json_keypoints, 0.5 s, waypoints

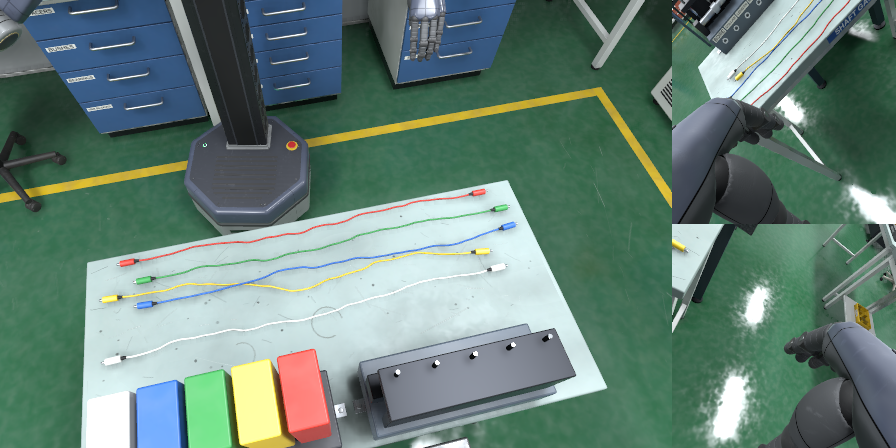R 533 -360 209, 0 0 -100, 100 0 0, 96, tips 15 -12 123, 21 106 124, 4 106 125, -13 107 122, -28 104 102. L 222 552 191, 0 0 -100, -100 0 0, 96, tips 15 12 123, 21 -106 124, 4 -106 125, -13 -107 122, -28 -104 102. Base. Camera 1128 373 943, -48 0 -88, -1 100 0
{"right": {"points": [532.8, -359.9, 329.3, 474.7, -359.8, 209.3, 590.7, -359.8, 209.2], "thumb": [14.9, -12.0, 123.1], "index": [21.1, 105.6, 124.3], "middle": [3.9, 106.3, 125.3], "ring": [-12.6, 106.7, 121.6], "little": [-28.2, 104.3, 102.2]}, "left": {"points": [222.2, 551.8, 311.5, 164.1, 551.8, 191.5, 280.1, 551.8, 191.4], "thumb": [15.0, 12.1, 123.1], "index": [21.1, -105.7, 124.2], "middle": [4.0, -106.2, 125.3], "ring": [-12.6, -106.9, 121.6], "little": [-28.1, -104.4, 102.2]}, "base": [0.0, 0.0, 0.000]}

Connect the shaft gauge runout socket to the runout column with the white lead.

{"right": {"points": [530.5, -361.7, 330.0, 472.4, -361.7, 210.1, 588.4, -361.7, 209.9]}, "left": {"points": [219.6, 549.8, 313.5, 161.5, 549.8, 193.5, 277.5, 549.8, 193.4]}, "base": [15.4, 10.2, 0.012]}
